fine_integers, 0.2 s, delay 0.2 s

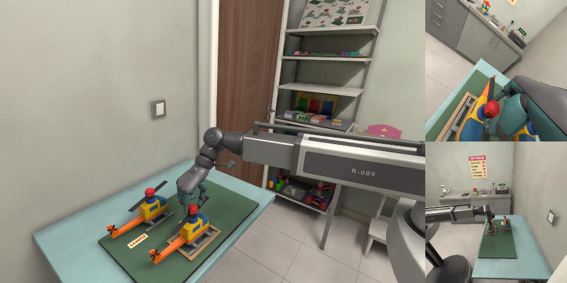R 674 125 151, 1 -1 -100, 32 95 -1, 22, tips 15 19 122, 15 76 123, 6 36 87, -8 31 78, -18 32 70. Base. Camera 351 610 613, 43 -82 -37, -88 -47 2
67442,12477,15143,5146,30856,-130,2210,1534,1893,12198,1522,7611,12312,628,3594,8683,-844,3116,7835,-1819,3214,7023,0,0,0

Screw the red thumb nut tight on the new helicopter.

67480,12513,15097,-7383,30459,76,2166,1547,1903,12201,1513,7607,12312,621,3606,8703,-842,3100,7789,-1792,3262,7052,10,-4,-1
